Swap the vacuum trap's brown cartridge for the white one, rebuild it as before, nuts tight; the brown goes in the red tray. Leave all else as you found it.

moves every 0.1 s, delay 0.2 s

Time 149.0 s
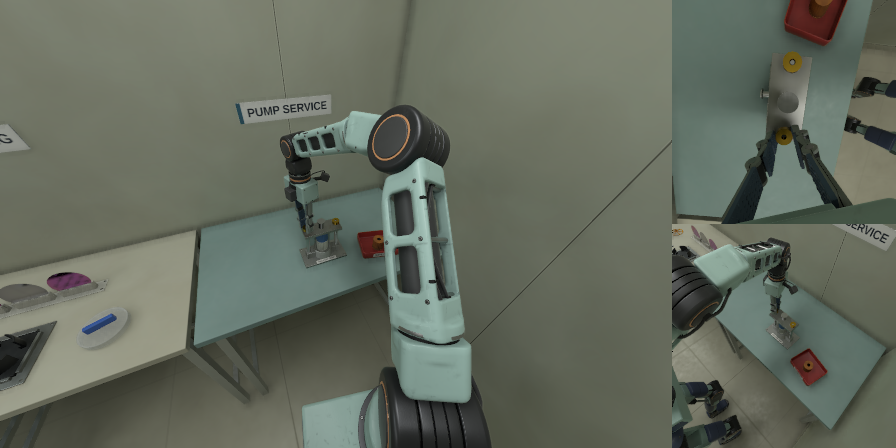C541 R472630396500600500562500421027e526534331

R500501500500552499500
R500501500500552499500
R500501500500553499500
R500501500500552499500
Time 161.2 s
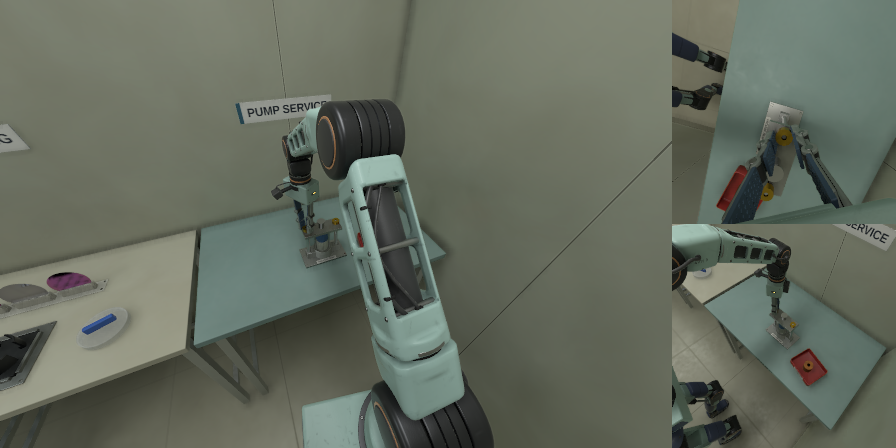C541 R472630396499600500425499567026e506527321

R500499500500556499500
R500499500500556499500
R499499500500552499500
R499499499500533499500
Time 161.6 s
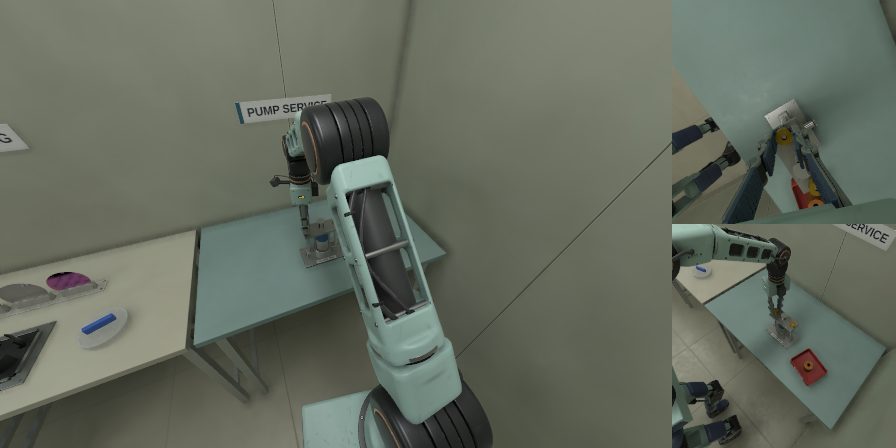C541 R472630396499600500499500600026e501527319

hold
hold
hold
R500499499500476500511
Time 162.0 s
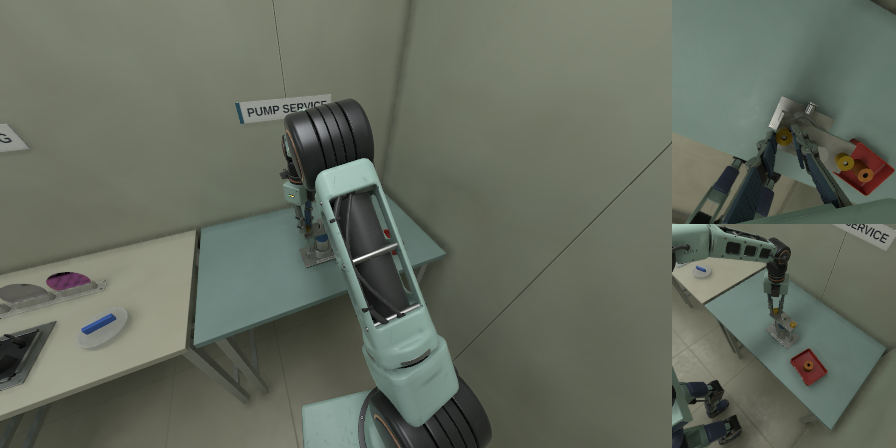C541 R472630396500600500547500588026e497528318

R500499499500453500500
R500499499500444500500
R501501500499444500500
R501501501499444500500
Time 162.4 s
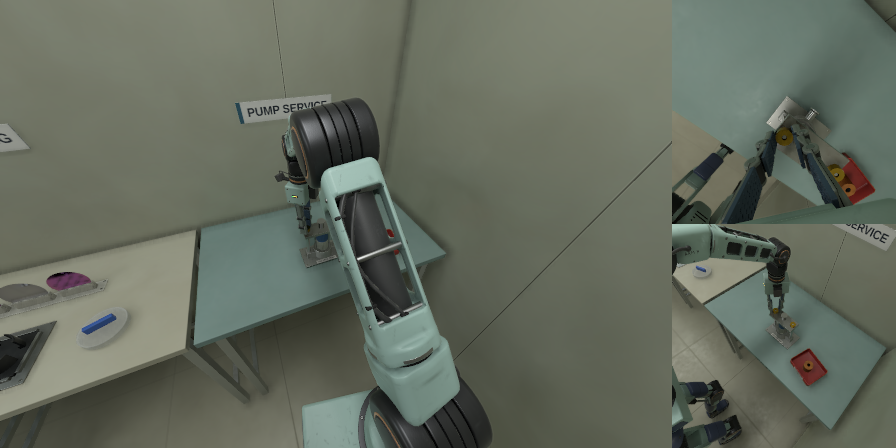C541 R472630396500600500515500599033e500527319

R500500500500445500500
R500500500500445500500
R501500500500444500500e515501507
R501501501500444500500
